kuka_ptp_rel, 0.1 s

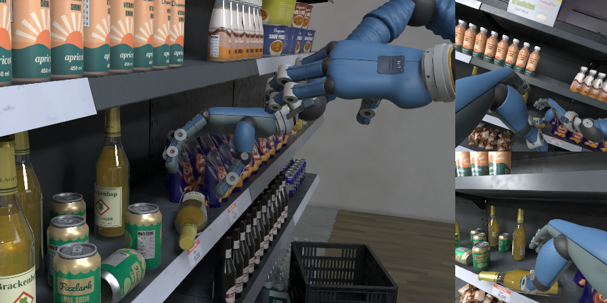R joints 116 3 38 83 6 24 -12, 876 141 128, 30 53 -79, 92 7 39, 95, tips 26 14 198, 37 135 200, 7 135 200, -22 136 194. L joints 160 69 23 145 18 43 -29, 609 232 318, 52 -66 -54, -85 -43 -29, 154, tips 26 17 196, 37 -167 199, 7 -168 200, -22 -169 194. Torso joints 439. Camera 493 1281 426, 26 -94 -20, -96 -28 5

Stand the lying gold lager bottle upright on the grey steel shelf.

R: PTP_REL {A1 1.26, A2 -2.20, A3 -2.59, A4 -1.23, A5 1.48, A6 -3.21, A7 -0.72}
